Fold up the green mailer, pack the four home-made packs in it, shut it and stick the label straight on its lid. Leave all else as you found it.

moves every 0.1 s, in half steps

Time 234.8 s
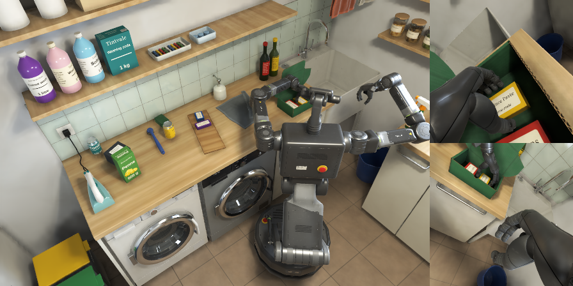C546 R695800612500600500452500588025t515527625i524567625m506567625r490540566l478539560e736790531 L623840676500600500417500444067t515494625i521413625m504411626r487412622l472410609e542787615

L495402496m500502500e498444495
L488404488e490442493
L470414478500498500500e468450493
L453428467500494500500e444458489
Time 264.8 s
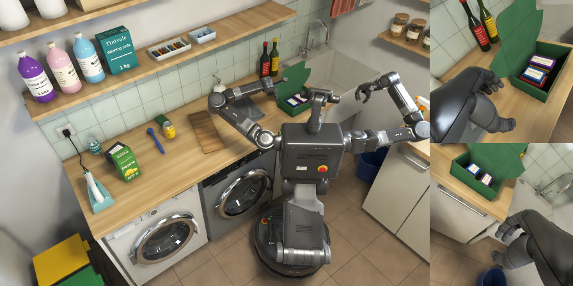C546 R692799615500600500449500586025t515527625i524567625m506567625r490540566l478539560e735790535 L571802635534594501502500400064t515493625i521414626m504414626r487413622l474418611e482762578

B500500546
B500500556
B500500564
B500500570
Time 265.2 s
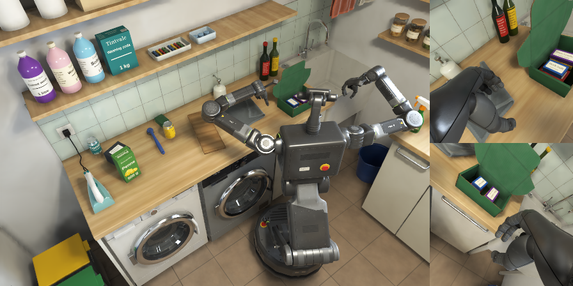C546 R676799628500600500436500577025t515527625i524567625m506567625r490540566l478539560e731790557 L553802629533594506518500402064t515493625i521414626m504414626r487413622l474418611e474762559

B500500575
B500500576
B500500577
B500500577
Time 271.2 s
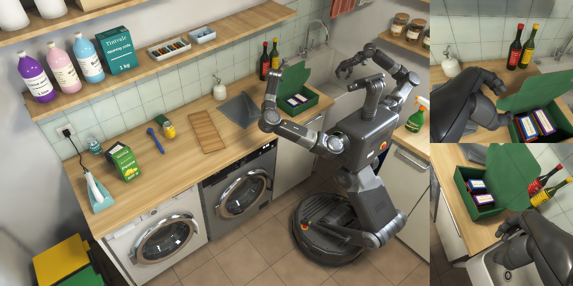C546 R683799673500600500406500534025t515527625i524567625m506567625r490540566l478539560e767790639 L577777653556574538557499418038t515480624i524427625m506426625r490460566l479461559e548762539

L503464578514504482500t500501500i500501500m499500500r499500500l500499500
L518488569510502487500t500502500m500501500l500500501
L532508557508500492500m500499501r500500501
L527514533504500495500
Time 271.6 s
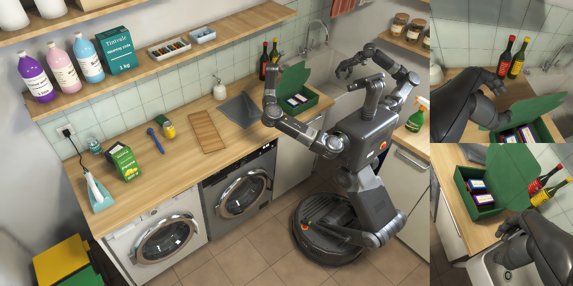C546 R683800673500600500406500534025t515527625i524567625m506567625r490540566l478539560e767790639 L580774668563565542555499417035t515478624i524428625m506428625r490460566l478461560e553765552

L512506512
hold
hold
hold
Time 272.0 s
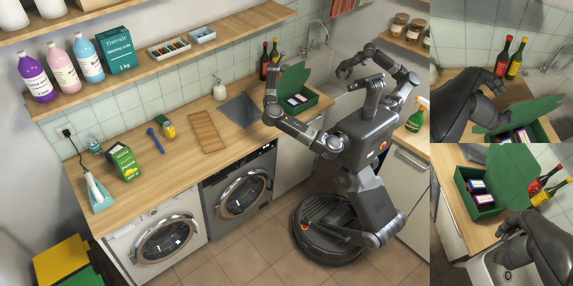C546 R683799673500600500406500534025t515527625i524567625m506567625r490540566l478539560e767790639 L582775670564564542555500417035t515478624i524428625m506428625r490460566l478461560e554766553

L509506504t500496501i500505500m500505500e505496504
L518516510e507496509
L525522513t500495500i500505500m500505500
L523520512t500494500i500505500m500506500
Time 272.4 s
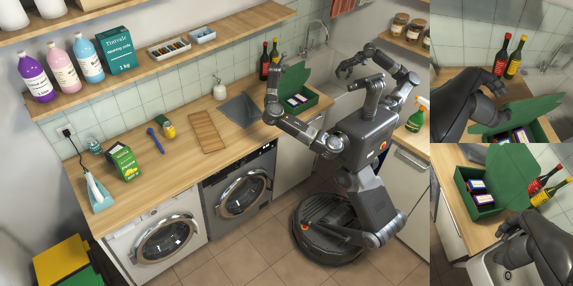C546 R683799673500600500406500534025t515527625i524567625m506567625r490540566l478539560e767790638 L585778672564564542555500417027t515474625i524433625m506432626r490460566l478461560e555766555

L524524510t500495500i500505500m500505500
L522520510t500495500i500505500m500506500
L515512506t500495500i500505500m500506500
Lt500495500i500505500m500506500
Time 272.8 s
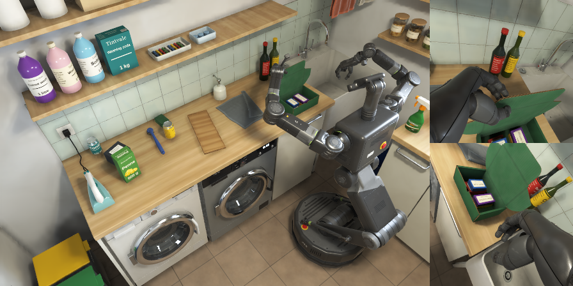C546 R683800673500600500406500534025t515527625i524567625m506567625r490540566l478539560e767790638 L589783675564564542555500417014t515468625i524439626m506440626r490460566l478461560e556767557

Lt500495500i500505500m500506500
Lt500495500i500506500m500506500
Lt500495500i500506500m500506500
L500498496504500502500t499495500i500506500
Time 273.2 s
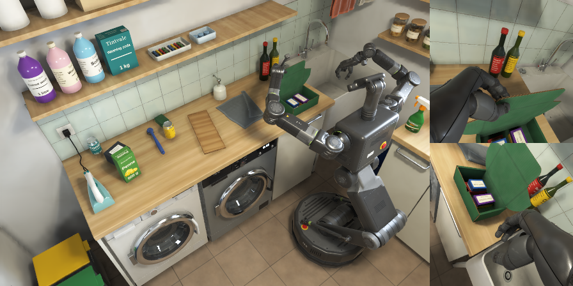C546 R683799673500600500406500534025t515527625i524567625m506567625r490540566l478539560e767790638 L589783675564564542555500417001t516463625i524446626m506447626r490460566l478461560e556767557

L501498492513500510500t500496498i500502499m500503498
L506500487525500517500t501488495i498505497m499506496r500500498l501500498
L507500483532500521500t502480491i497509495m499509494r500500497
L508502482534500521500t502478491i497510495m499509495r500500497l501499497
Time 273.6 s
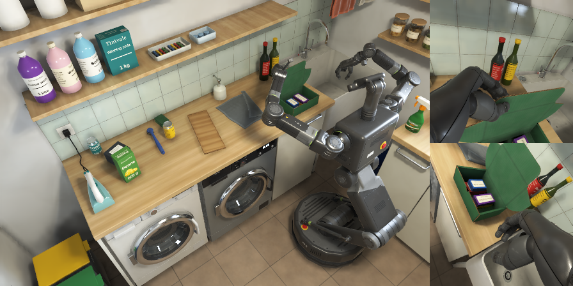C546 R683799673500600500406500534025t515527625i524567625m506567625r490540566l478539560e767790638 L590783674558563552555517418000t516461624i523447626m506449625r490460564l479461558e554766553

L509504480534500523500i498511495r500500497
L511506479534500523500r500500497l501500497
L512508481534500523500t501481492i497513494r500500497l500500498
L512510481536500522500t500481492r500500497l500500498
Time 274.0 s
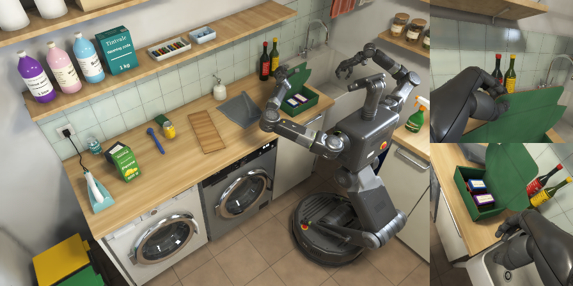C546 R683799673500600500406500534025t515527625i524567625m506567625r490540566l478539560e767790639 L592783670548558566550544425000t517460624i524445626m506449625r490460561l479461555e549774549

L510514482536500522500r500500497l500500498
L510518482534500523500
L510522482534500523500t499482493i497516494r500499498l500499498e498598495
L509526484534498523500
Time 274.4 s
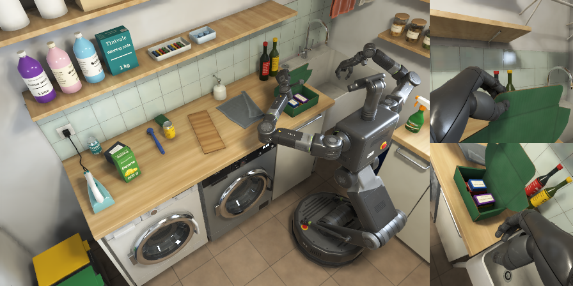C546 R683799673500600500406500534025t515527625i524567625m506567625r490540566l478539560e767790638 L594784667540547579540568439000t518458623i524443626m506449625r490460558l479460553e547793547

L508532486534498523500t497484493i496518492
L507538490534500523500i495518492r499499499l500499499
L505546493534500523500t496485494i495517493
L501554498534498523500t499484493i497516494m499510495r499499499l500499499
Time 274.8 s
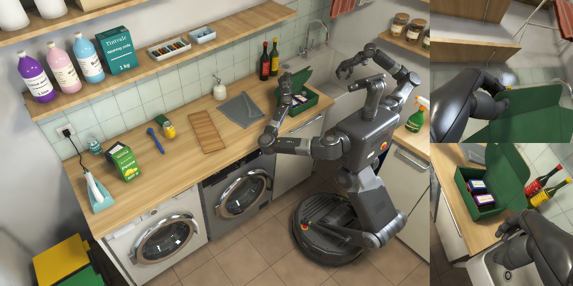C546 R684799672500600500406499534025t515527625i524567625m506567625r490540566l478539560e767790639 L597787663534532588528586458000t519456622i523442627m506448625r490458557l478459551e550814545

L498558504532498521500
L499558508532500521500
L497554512532500522500
L493556512528498521500t500483492i496512495r500499499
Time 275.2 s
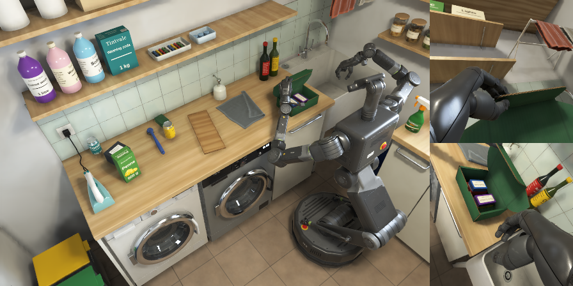C546 R683799672500600500406500534025t515527625i524567625m506567625r490540566l478539560e767790639 L597794663531515594513597481000t517457623i525445626m505444627r490458556l478458551e570845546

L488546508519496512500t501482492i497510496
hold
hold
hold
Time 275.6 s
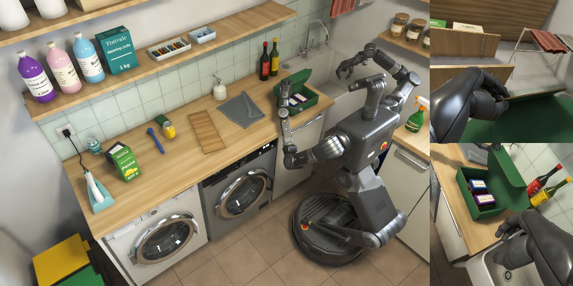C546 R684799672499600500406499534025t515527625i524567625m506567625r490540566l478539560e767790639 L597798664529508595507599490000t516458623i525446626m505442627r490457556l478458551e589856549

R487498516492508508500t500496500i500504500m500504500 L494500504485500489500t502488495i498505498m500511495
R478498532483516514500t500495500 L497488501473500482500t500498499i500501499m500502499
R470498544479520519500 L496478498466500477500t500501500i500499500m500499500e310360466
R469498546478520521500 L490480498465498476500t500501500i500499500m500498500
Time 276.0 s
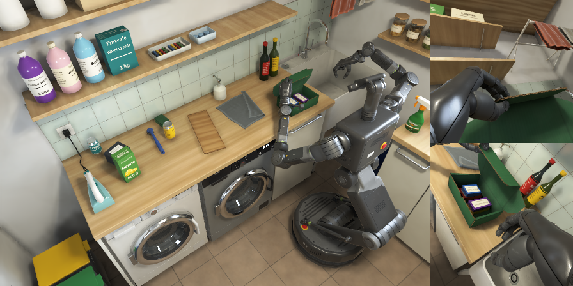C546 R680799677491599491409496542033t515523625i524571625m506571625r490540566l478539560e765791641 L597795664531517594515596478001t516459623i525444626m505441627r490457556l478458551e567842545

R471496546477522523500 L486478496461498474500t500502500i500498500m500498500
R473496543475522522500 L487472490462498477500t500503500i500498500m500498500
R472496540477522523500 L484466482464500478500t500508500i500493499m500494499r500501502l500501502
R469496541477522523500 L478458475464500478500t500514501i500486499m501490498r500501503l500501503
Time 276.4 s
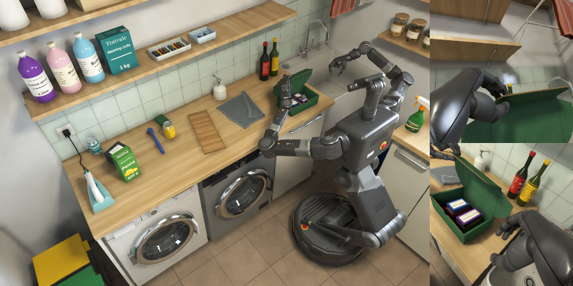C546 R673799686474594477418491556034t514522625i524571625m506571625r490540566l478539560e761794644 L595791663534535587531584455009t516463623i525440626m505437627r490458556l478458551e549813543

R471496542478522521500 L471456466465500476500t499514501i500484498m501491498r500502507l501502506
R472498540478522521500 L466458459465500474500t499510501i498492500m501495499r500500505l501501504e470378454
R472498540477524523500 L459470458469498471500i499499500r500500503l500500503e478398449
R472498540477524523500 L456482461472496470500i499502501r500500502l500500502
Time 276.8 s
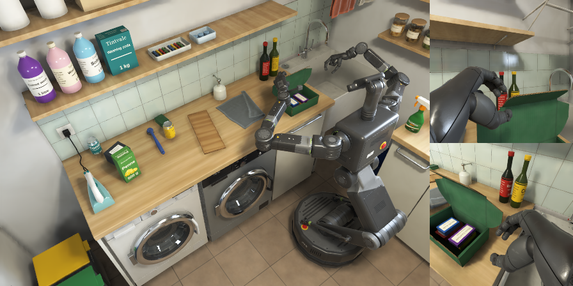C546 R667798695456584468429489570034t514522625i524571625m506571625r490540566l478539560e757796646 L588784655541547578544564438034t515477625i524427625m506428625r490459562l478460557e542790534

R471498542477522523500 L454496465472496468500r500500502
R469500541477522523500 L453502469472496468500r500500502
R469500541478522521500e481508509 L452510475475496467500i500501500r500500502l501500501
R470498539476522520500 L451516481475494467500
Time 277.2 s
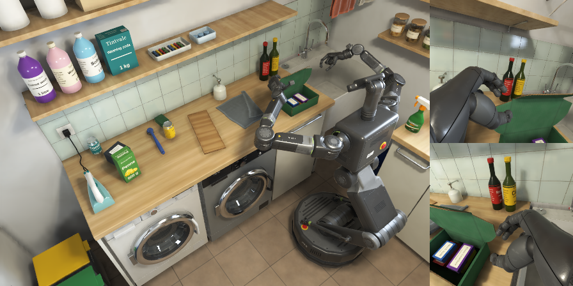C546 R660798704438570464443492582034t514522625i524571625m506571625r490540566l478539560e752799648 L579785649550551570558540429034t515477625i524428625m506428625r490459565l478460558e541780526

R470498539478522521500 L452532499475494467500r500501501
R469502537478522521500 L453550519474494469500l500501501
R460510526481520518500 L453566538473496467500
R450518511485516515500 L454568545475496467500e510490548
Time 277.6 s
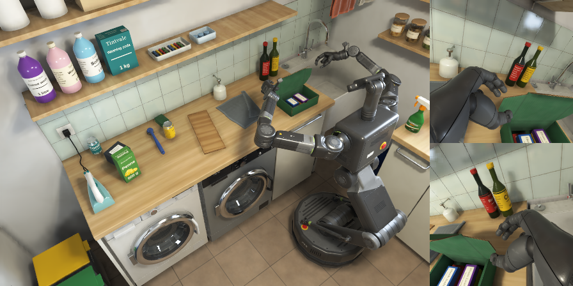C546 R653798711424555464456498590034t514522625i524571625m506571625r490540566l478539560e747801650 L570794652559551563567513427034t515477625i524429625m506428625r490460566l478461559e542776527

R459516500492508509500 L468550534482496477500e508498541
L485522513e505498519
R498498495500502500500
hold
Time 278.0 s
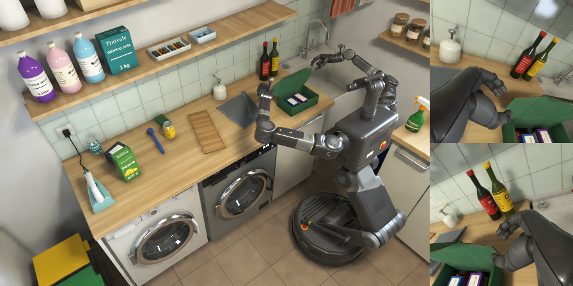C546 R648801712421550465459500591034t514522625i524571625m506571625r490540566l478539560e746803651 L566801657563550560569500427034t515477625i524429625m506428625r490460566l478461560e543775532

hold
R490506493t501507500i500496500m500496500 L507506509t500495500i500504500m500504500
R479512489500502500500t501508500i500495500m500495500 L516514524500502500500t500494500i500505500m500505500
R474518484500504500500t500507500i500495500m500495500 L523518532500504500500t500494500i500505500m500505500
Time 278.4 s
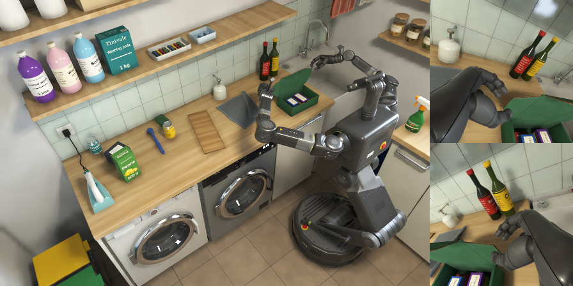C546 R646802711421550466460500592026t515527625i524568625m506568625r490540566l478539560e746803651 L567802659563550559569500427027t515474625i524432625m506432625r490460566l478461560e543776535

R476516485500504500500t500506500i500495500m500495500 L524516530500504500500t500495500i500505500m500505500
R477516483500504500500t500505500i500495500m500495500 L525516528500504500500t500495500i500505500m500505500
R479514484t500506500i500495500m500495500 L522514525t500495500i500505500m500505500
R483508488500502500500t500506500i500495500m500495500 L513508516t500495500i500505500m500505500
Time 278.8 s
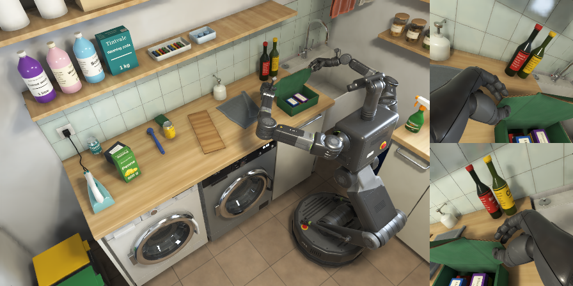C546 R641806708420550468463500593013t515534625i524562626m506562625r490540566l478539560e745805651 L572806666565550558567500425015t515468625i524438626m506438625r490460566l478461560e545778542

Rt500506500i500495500m500495500 L505504504t500495500i500505500m500505500
Rt500506500i500494500m500495500 Lt500495500i500506500m500505500
Rt500506499i500494500m500495500 L500498496t500495500i500506500m500505500
Rt500503499i500494500m500495500 Lt500494500i500506500m500505500
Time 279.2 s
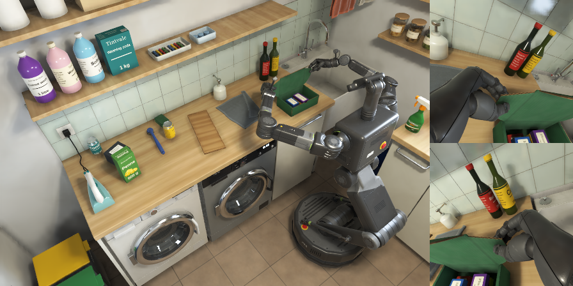C546 R640806708420550468463500593001t515540625i524555626m506557626r490540566l478539560e745805651 L573807667565550558567500425002t515462625i524445626m506444626r490460566l478461560e546778543

R502498496500502500500t500506498i499498499m500498499 Li500505500m500503500
R502498494500512500500t501515494i498495497m500495496r500500498l501500498 L502500494500490500500t501492497i499504498m500504498l501500499
R502498490500522500500t503523491i498492496m500492495r500500497 L508500491498480499500t502484493i497507496m500507496r500500497l501500497
R506498487500528500500t503523490i498491496m499490495r500500497l501500497 L509500489500472500500t502478490i497510495m499510494
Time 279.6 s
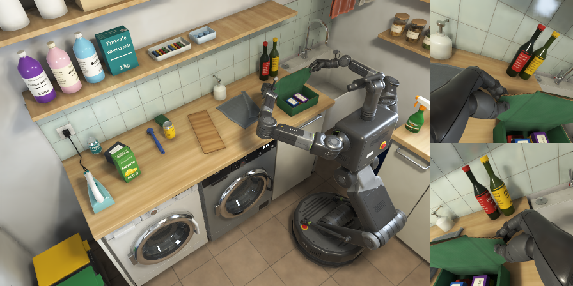C546 R640806708418550472468500595000t515541624i523554625m506556625r490540565l479539559e748804650 L573807666562550560570500428000t515460625i524447626m506445626r490460566l479461559e546777542

R506498485500532500500t503521491r500500497 L509498489500466500500r500500497l501500497
R505498485501536498500m499489494r500500497l501500498 L507498490500464500500i498511495m499511494r500500497l501499497
R505500485500538500500r500500497l500500498 L509498489500462500500
R505500483500538500500r500500497l500500498 L510498487503462499500i497510496m500512494r500500497l500500498
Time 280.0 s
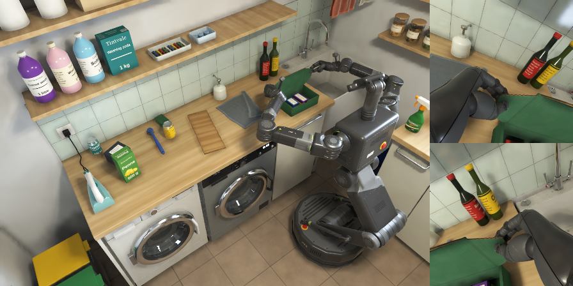C546 R641806706414550494493500600000t515542624i523554625m506557626r490540561l479539555e752802648 L574807665544551574586500449000t514459624i524448625m506444626r490460561l479460555e545784543

R504500480500538500500e500504500 L515498485503462499500r500499497l500500498
R504500476500538500500m499487493r500501497l500501498 L520498485500462500500
R501498472500540500500 L524498484500462500500e519494541
R497498466500538500500 L531498485500462500500t504480492m498514493r500499498l500499499e526496551
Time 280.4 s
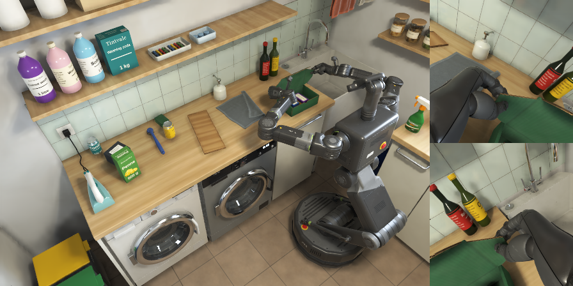C546 R642807702415550517520500598000t514543624i523554625m508558626r490541558l479540553e751804648 L577807663524550583596500473000t514458624i524448625m507443626r490459558l479460553e548785550

R490498457500538500500t504519492m498485493r499501499l500501498 L542498488500462500500e534510563
R480498446500536500500 L558498492500464500500e550528581
R461498435500536500500 L573498503500466500500t505482492i497511495m499515492r499499499l500499499e566538594
R456500440500530500500i498489495m497488493r500501499 L572500510498472499500t504481492i497512495m499512494e569528587
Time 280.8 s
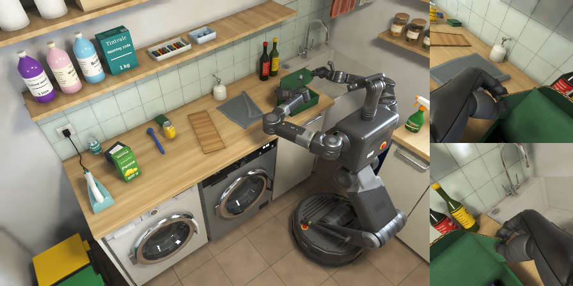C546 R640806694423550539545499589000t516542624i524555626m508555625r490542557l478541551e740807652 L585806661501549587600500499000t516459624i524446626m507447625r490458557l478459552e557790564

R467500462m497491495l500501500 L546500509498484499500
R484500482498504499500 Lt501478491m498508496r500499499
Rt501521491i498489496m500493497r500501500
hold
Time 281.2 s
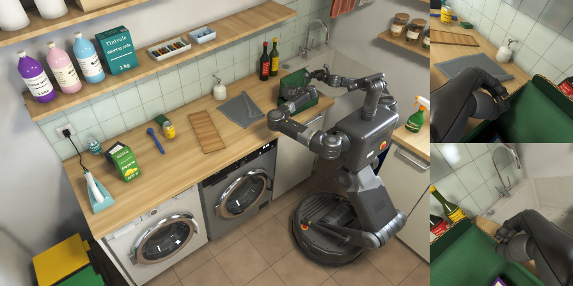C546 R637806691426550546553499585000t517541625i524557625m505554624r490543556l478542551e732809654 L590807662493550586600500508000t517460625i524445626m506447624r490457556l478459551e562791570

Rt500520492 L509500500t501479491i498512495m499507496
R496504485t499517493i497490496m500494497 L514506493t500482493i498511496m499506497
R501510477t498516494i498491497m500495498 L518512484t500483494m500505498
R506518470t498514494 L522518479t499485494i497510496m500504498
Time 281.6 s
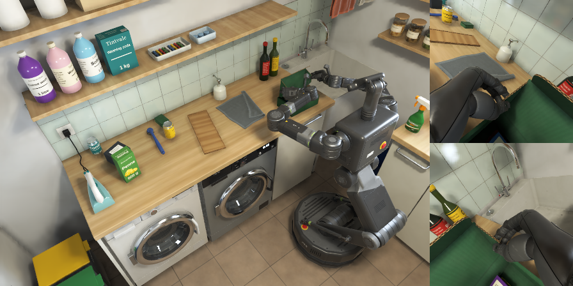C546 R638807689426550546553499585000t517541625i524557626m506555624r490543556l478542551e733809654 L591807660493549587600500508000t517460625i525444626m506447625r490457556l478459551e562792570

R508522471t498513495m499495498 L522522479i497510497
R506524472i498492497 L521526481t499486495
R505526474t498512496 L519528482t500487495i498510497
R504530476i498492498m500496498 L517530481m500505498
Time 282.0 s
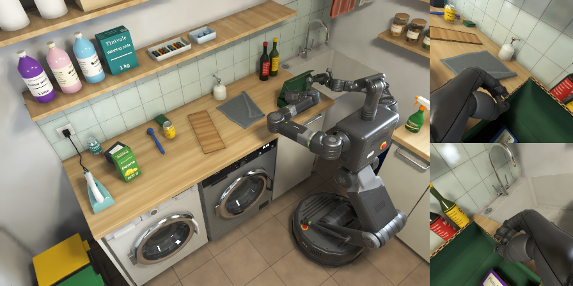C546 R640811684426549546552499585000t516541625i525557625m506555625r490543556l478542551e735811652 L594811656493549587600500508001t516460625i524443627m506446625r490457556l478459551e562795569

R503532477 L516532483
R502534479 L515534485e502538496
R502536481t500512496 L515538487t500488496m499505498e504552495
R501538483 L513538490e507558494
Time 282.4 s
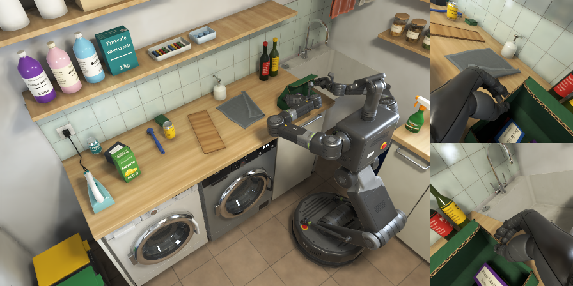C546 R643816681426549546552499585001t514541625i525558626m506556625r490543556l478542551e738814651 L596816652493549587600500508001t516460624i525443627m506445626r490457556l478459551e562801569

R499538487t502511496 L510538491e508556492
R498540488 L509540493e508556491
R498540490 L509540495e508554491
R495530491 L505530498e508538492
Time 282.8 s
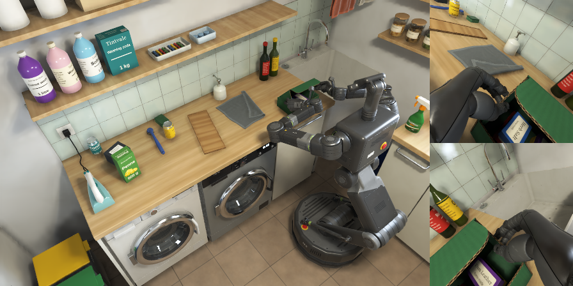C546 R644822678426548546552499585002t515541624i525559627m506556625r490543556l478542551e740816649 L598822650493548587600500508002t514461625i525443627m506445626r490457556l478459551e564812567

L504520502
hold
Ri497489496
hold
Lt502493498i498507498m500503499
Lt500499500i500501500m500501500
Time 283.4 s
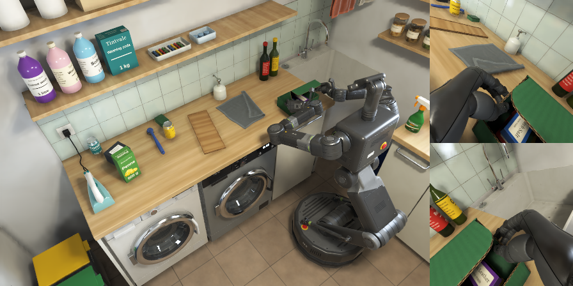C546 R644824678426549546552499585002t515541624i525559626m506556625r490543556l478542551e740817649 L598824650493548587600500508002t514461625i525442627m506445626r490457556l478459551e564814567

Lt500501500i500499500m500499500
Lt500502500i500499500m500498500
Rt503511496 Lt500502500i499499500m500497500
Lt500502500i499498500m500497500
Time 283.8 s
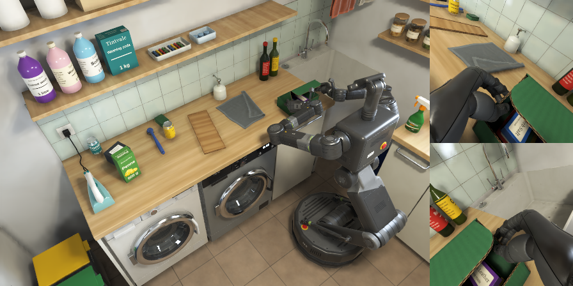C546 R644824678426549546552499585002t515540624i525559626m506556625r490543556l478542551e740817649 L598824650494549587600500507007t514463625i525439628m506443626r490457556l478459551e564814567

Lt500506500i500493499m500493500r500501502l500501501
Lt501508499i499492497m500492499r500501504l500501503
Li499493497r500503505l501503504
R494506498 Li499499499r500501506l501501505
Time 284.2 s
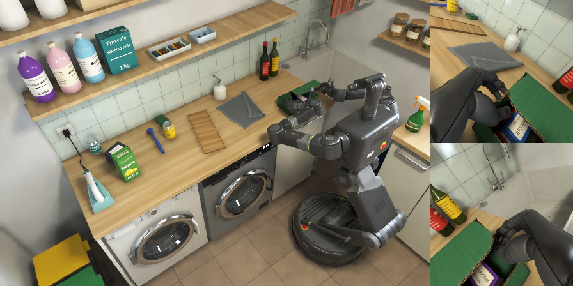C546 R644824678426549546552499585001t516540624i525558626m506556625r490543556l478542551e740817649 L599825651495550586600500506022t515471624i524432625m506435625r490459560l478460554e564814567

Lt500501500i500502500
Lr500499503l500500503
L501496492i500502500r500500502
L505494478r500500502l500500502e502514494
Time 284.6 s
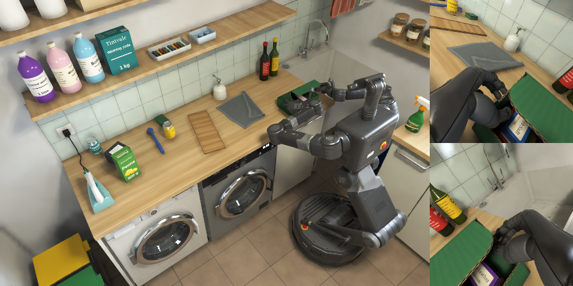C546 R644824678426549546552499585001t516540624i525558626m506556625r490543556l478542551e740817649 L599825650495550586600500506023t515472624i524434625m506434625r490459564l478461558e564814566

L504492465
Rt502511497i497488496m500496498 L496490455
L481484453
L469476456496504500500
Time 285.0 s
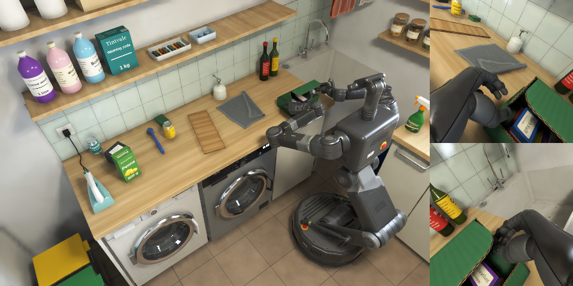C546 R644824678426549546552499585002t516540625i525558626m506556625r490543556l478542551e740817649 L598823642495550586600500506022t515472624i524434625m506434625r490459566l478461559e562816563

L463470464490510502500e460472461
L466462477484516506500
L472456488480522506500
L477452492475524507500
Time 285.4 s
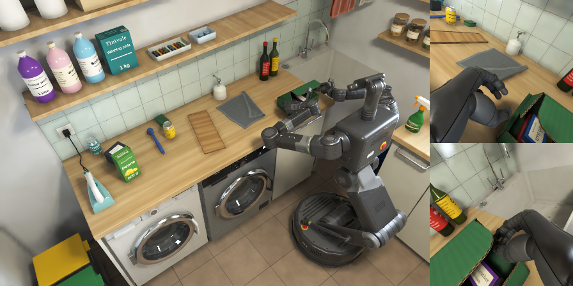C546 R644824678426549546552499585002t516540625i525558626m507556625r490543556l478542551e740817649 L592816637502558581600503496022t515472624i524434625m506434625r490459566l478461559e554810555

L478452495475526507500
L480452496475526507500
L478452495475524507500e480448480
L478450495474524509500e482446481
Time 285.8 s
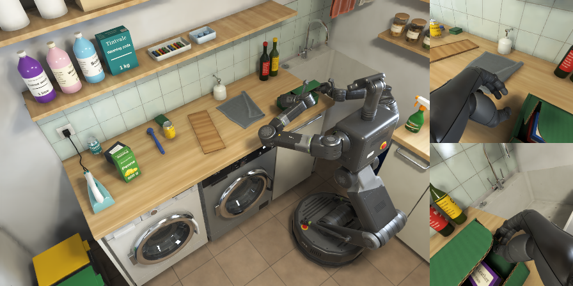C546 R644824678426549546552499585002t516540625i525558626m507556625r490543556l478542551e740817649 L588807636512572568597506477022t515472624i524434625m506434625r490459566l478461559e549800551

L482458497480522506500e486456483
L490474498488514503500e496476494
hold
hold
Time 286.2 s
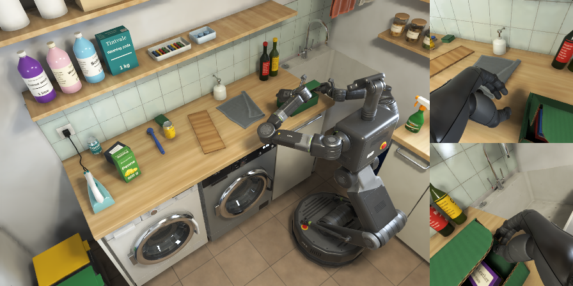C546 R644824678426549546552499585002t516540625i525558626m507556625r490543556l478542551e740817649 L586802636516579559594506467022t515472624i524434625m506434625r490459566l478461559e548795549

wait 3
Rm499497499
hold
hold
L510488513490510502500t500506500i500495500m500495500
L519478528480520506500t500511500i500489500m500489500
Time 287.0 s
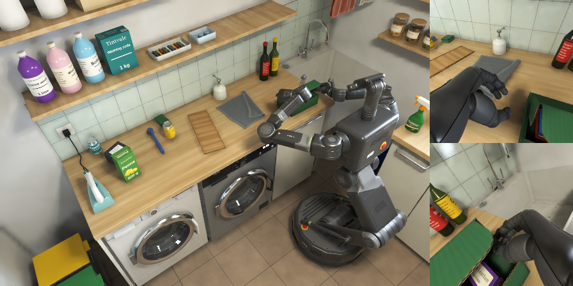C546 R644824678426549546552499585001t516540625i525558626m506555625r490543556l478542551e740817649 L586802636517580557594506465024t515473624i524433625m506433625r490459566l478461559e548794550

L523468536474526509500t500516500i500485500m500485500
L523470536474528509500t500517500i500483500m500483500
L524468535474528509500t500514500i500487500m500487500
L524470535474526509500
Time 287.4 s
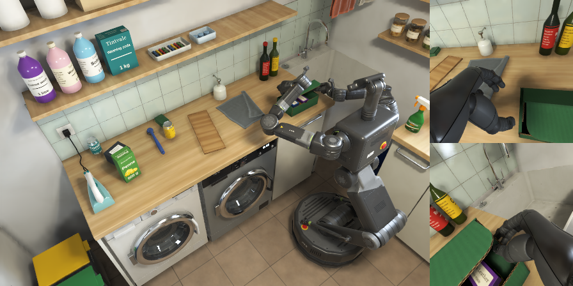C546 R644824678426549546552499585001t516540625i525558626m506555625r490543556l478542551e740817649 L592796643520590538585503447063t515492624i524414625m506414625r490459566l478461559e553786559

L526472535474526509500
L528474536473526508500
L534480537474526509500e547454547
L542490538474526509500e550450541
